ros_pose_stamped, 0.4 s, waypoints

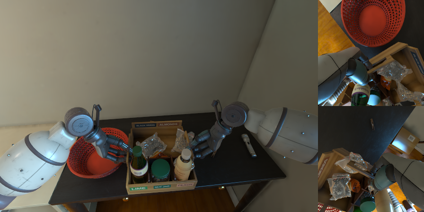R 574 -65 1003, -21 85 -48, 9 -47 -88, 4, tips 21 53 151, 29 75 154, 6 78 154. L 519 197 1006, 19 -86 -47, 11 -46 88, 6, tips 21 -49 152, 29 -74 153, 5 -76 153. Base. Head 8 36. Camera 148 12 1541, 80 11 -59, 14 -99 0
right_pose: {position: {x: 0.5742, y: -0.0647, z: 1.0026}, orientation: {x: -0.854, y: -0.091, z: 0.068, w: 0.507}}
right_gripper: {position: 0.0037}
right_thumb: {thumb_x: 0.0207, thumb_y: 0.0526, thumb_z: 0.1510}
right_index: {index_x: 0.0293, index_y: 0.0754, index_z: 0.1540}
right_middle: {middle_x: 0.0060, middle_y: 0.0781, middle_z: 0.1540}
left_pose: {position: {x: 0.5191, y: 0.1968, z: 1.0061}, orientation: {x: 0.853, y: 0.095, z: 0.053, w: 0.510}}
left_gripper: {position: 0.0058}
left_thumb: {thumb_x: 0.0206, thumb_y: -0.0490, thumb_z: 0.1519}
left_index: {index_x: 0.0289, index_y: -0.0742, index_z: 0.1534}
left_middle: {middle_x: 0.0048, middle_y: -0.0762, middle_z: 0.1535}
base: {forward: 0.0000, left: 0.0000, turn_left: 0.000}
head: {pan: 0.141, tilt: 0.628}

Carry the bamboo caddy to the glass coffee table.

right_pose: {position: {x: 0.5757, y: -0.0695, z: 1.0089}, orientation: {x: -0.853, y: -0.088, z: 0.068, w: 0.510}}
right_gripper: {position: 0.0000}
right_thumb: {thumb_x: 0.0263, thumb_y: 0.0787, thumb_z: 0.1389}
right_index: {index_x: 0.0290, index_y: 0.0550, index_z: 0.1460}
right_middle: {middle_x: 0.0062, middle_y: 0.0644, middle_z: 0.1490}
left_pose: {position: {x: 0.5174, y: 0.1998, z: 1.0122}, orientation: {x: 0.852, y: 0.095, z: 0.054, w: 0.512}}
left_gripper: {position: 0.0003}
left_thumb: {thumb_x: 0.0244, thumb_y: -0.0722, thumb_z: 0.1427}
left_index: {index_x: 0.0290, index_y: -0.0536, index_z: 0.1447}
left_middle: {middle_x: 0.0059, middle_y: -0.0622, middle_z: 0.1472}
base: {forward: -0.0086, left: 0.0002, turn_left: 0.011}
